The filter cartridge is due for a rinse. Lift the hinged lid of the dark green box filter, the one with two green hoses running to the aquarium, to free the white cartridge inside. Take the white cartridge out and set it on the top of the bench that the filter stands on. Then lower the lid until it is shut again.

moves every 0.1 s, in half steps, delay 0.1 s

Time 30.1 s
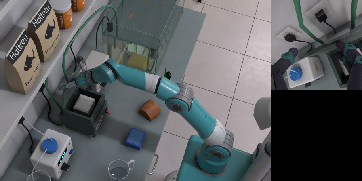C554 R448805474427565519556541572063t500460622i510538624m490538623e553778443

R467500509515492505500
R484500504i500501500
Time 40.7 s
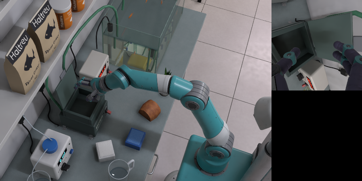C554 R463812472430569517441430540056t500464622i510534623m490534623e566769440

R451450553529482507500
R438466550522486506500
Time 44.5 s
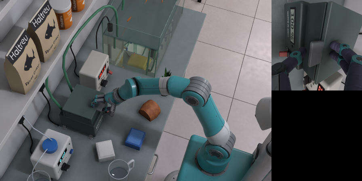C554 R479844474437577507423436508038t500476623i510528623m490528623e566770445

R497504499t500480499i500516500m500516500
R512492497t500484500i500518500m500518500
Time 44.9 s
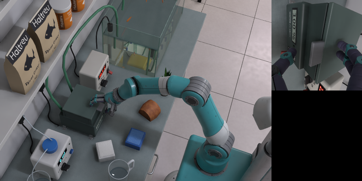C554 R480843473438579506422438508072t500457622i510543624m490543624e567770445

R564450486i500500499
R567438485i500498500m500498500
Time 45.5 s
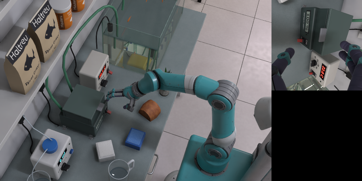C554 R499826469438579506422438508076t500454622i510545623m490545623e587761436

hold
R500500500
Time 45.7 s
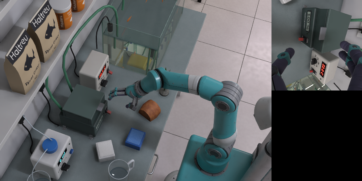C554 R500824468439579506422438508076t500454622i510545623m490545623e590761434

hold
hold
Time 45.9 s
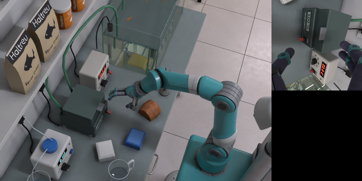C554 R500824468439579506422438508076t500454622i510545623m490545623e590761434

hold
hold
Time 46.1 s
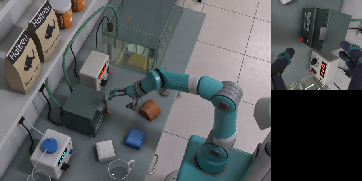C554 R500824468439579506422438508076t500454622i510545623m490545623e590761434

hold
hold
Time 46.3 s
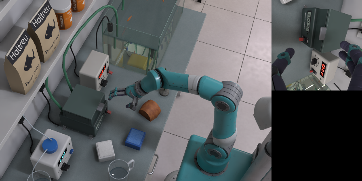C554 R500824468439579506422438508076t500454622i510545623m490545623e590761434

hold
hold
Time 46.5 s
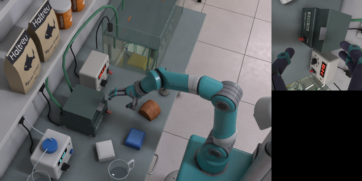C554 R500824468439579506422438508076t500454622i510545623m490545623e590761434

hold
hold
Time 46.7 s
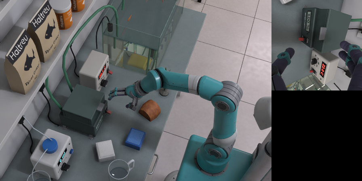C554 R500824468439579506422438508076t500454622i510545623m490545623e590761434

hold
hold
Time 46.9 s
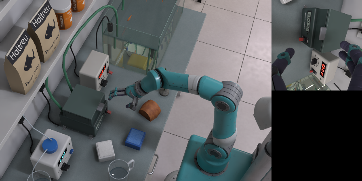C554 R500824468439579506422438508076t500454622i510545623m490545623e590761434

hold
hold
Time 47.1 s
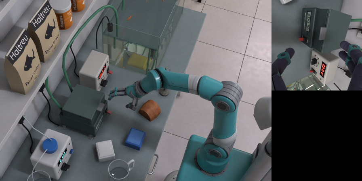C554 R500824468439579506422438508076t500454622i510545623m490545623e590761434

done
